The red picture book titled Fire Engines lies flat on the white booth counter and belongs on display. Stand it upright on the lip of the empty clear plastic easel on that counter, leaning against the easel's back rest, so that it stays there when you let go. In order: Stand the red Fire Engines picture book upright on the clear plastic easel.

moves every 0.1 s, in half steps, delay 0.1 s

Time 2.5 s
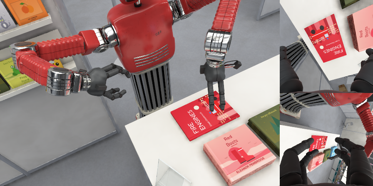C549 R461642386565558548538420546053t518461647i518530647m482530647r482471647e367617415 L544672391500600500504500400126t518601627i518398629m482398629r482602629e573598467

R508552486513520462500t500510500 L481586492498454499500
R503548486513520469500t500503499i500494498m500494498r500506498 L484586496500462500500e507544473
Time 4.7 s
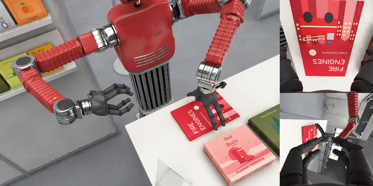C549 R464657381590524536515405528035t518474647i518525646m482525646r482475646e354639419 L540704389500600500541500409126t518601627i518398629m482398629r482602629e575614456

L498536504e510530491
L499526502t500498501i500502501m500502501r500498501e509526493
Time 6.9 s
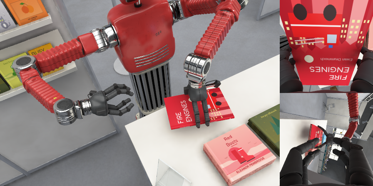C549 R464657381590524536515405528035t518474647i518525646m482525646r482475646e354639419 L527687384502600491502491400126t518590635i518408635m482409635r482591635e569611456

L452446480488552497500
L454450481488552497500
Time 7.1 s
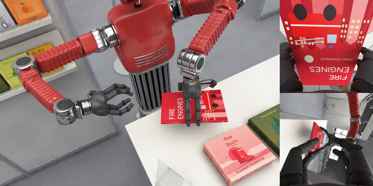C549 R464657381590524536515405528035t518474647i518525646m482525646r482475646e354639419 L522682381500599487483487402126t518590635i518408635m482408635r482591635e568610455

L453450483489554495500
L455454484488552497500e482490497
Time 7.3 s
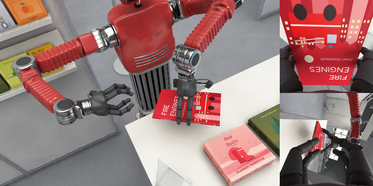C549 R464657381590524536515405528035t518474647i518525646m482525646r482475646e354639419 L517677379499599483464484408126t518590635i518408635m482408635r482591635e566609455

L455454484486554497500
L459458485486552497500
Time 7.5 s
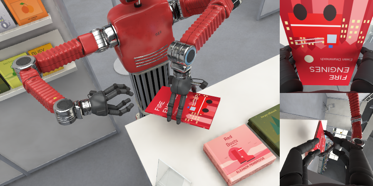C549 R464657381590524536515405528035t518474647i518525646m482525646r482475646e354639419 L512673377497598479447481418126t518590635i518408635m482408635r482591635e564608454

L460460486489552495500
L464462488491548496500
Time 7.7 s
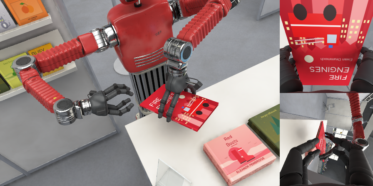C549 R464657381590524536515405528035t518474647i518525646m482525646r482475646e354639419 L508669375494597476432478430126t518590635i518408635m482408635r482591635e562609454

L468466489490544498500
L473472491492536499500
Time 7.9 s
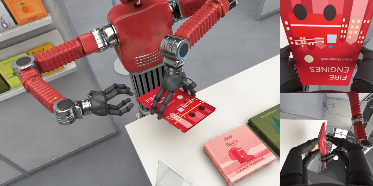C549 R464657381590524536515405528035t518474647i518525646m482525646r482475646e354639419 L504665374491596474420477444126t518590635i518408635m482408635r482591635e561609453

L481478494494528500500
L486484497494520498500t500481509m500527512
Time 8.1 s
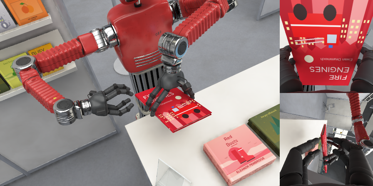C549 R464657381590524536515405528035t518474647i518525646m482525646r482475646e354639419 L502663372488595473414476455126t518590635i518408635m482408635r482591635e560610452

L490488498496514498500
L494490500
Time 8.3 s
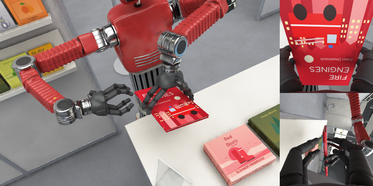C549 R464657381590524536515405528035t518474647i518525646m482525646r482475646e354639419 L500662372487595472411476461126t518590635i518408635m482408635r482591635e560610452

hold
hold
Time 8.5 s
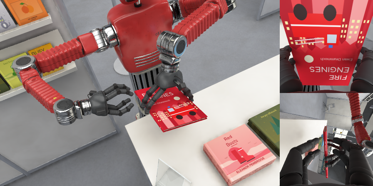C549 R464657381590524536515405528035t518474647i518525646m482525646r482475646e354639419 L500661372486595472410476463126t518590635i518408635m482408635r482591635e560610452

hold
R509502506
R522506509499498497500
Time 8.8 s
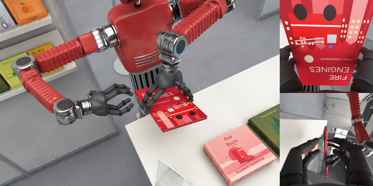C549 R464657381590524536515405528035t518474647i518525646m482525646r482475646e354639419 L500661372486595472410476463126t518590636i518408635m482408635r482591635e560610452

R543512517
R556514521t500502499i500499500m500499500r500501500e526474478
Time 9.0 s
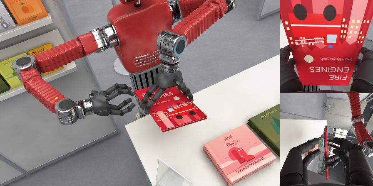C549 R466658382590524537514405528035t518474647i518525646m482525646r482475646e355638418 L500661372486595472410476463126t518590636i518408635m482408635r482591635e560610452

R550512520t500505499i500496500m500496500r500504500e525474480
R536508517t500505500
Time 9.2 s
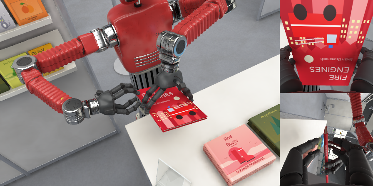C549 R473660384590524537513405528034t518475646i518525646m482525646r482475646e359634415 L500661372486595472410476463126t518590636i518408635m482408635r482591635e560610452

R523504514i500496500m500496500r500504500
R515502511t500504500i500496500m500496500r500504500
